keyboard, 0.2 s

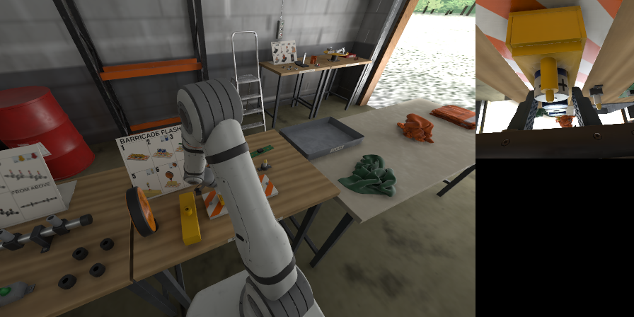R -9 621 514, 66 69 28, -39 0 92, 45. Base. Camera 1559, 0 66 75, 100 0 0

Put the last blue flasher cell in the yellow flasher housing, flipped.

> r1
